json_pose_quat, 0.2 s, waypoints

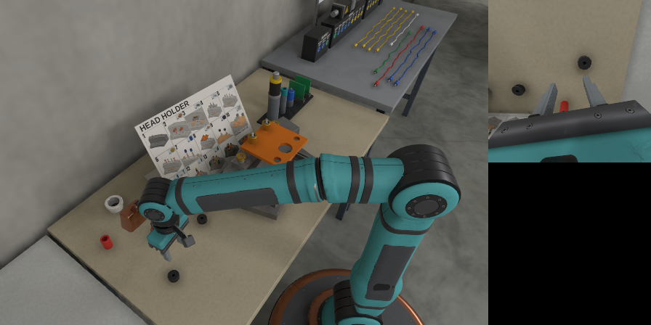R 314 497 96, 1 -1 -100, -65 76 -1, 50. Base. Camera -211 488 949, 65 -24 -72, -35 -94 1
{"arm": {"position": [0.314, 0.497, 0.096], "rotation": [0.001, -0.349, 0.937, -0.005], "gripper": 0.050}, "base": [0.000, 0.000, 0.000]}

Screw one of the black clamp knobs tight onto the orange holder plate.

{"arm": {"position": [0.280, 0.519, 0.060], "rotation": [-0.006, -0.414, 0.910, 0.000]}}
